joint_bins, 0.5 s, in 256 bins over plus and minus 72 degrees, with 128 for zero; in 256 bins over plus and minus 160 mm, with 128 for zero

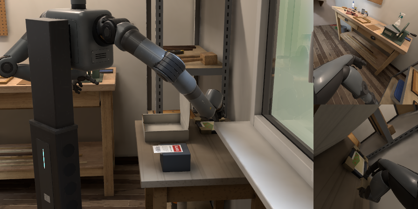R joints 0 70 -40 85 -17 10 56, 525 -410 73, 34 -9 -93, 75 62 22, 15, tips 15 22 123, 25 62 125, 6 45 63, -14 43 56. L joints -52 22 -31 142 -49 -76 157, 298 297 189, 74 -1 -68, 26 -92 30, 96, tips 17 13 122, 29 -106 123, 6 -107 125, -18 -107 121. Torso joints 809. Base. Camera -1018 -1499 699, 69 67 -27, 70 -72 0

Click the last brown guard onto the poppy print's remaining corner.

160 121 100 100 130 139 138 1 128 128 128 128 128 128 128 128 128 128 128 128 128 128 128 128 128 128 128 255 128 128 128 128 128 128 128 128 128 128 128 128 128 128 128 128
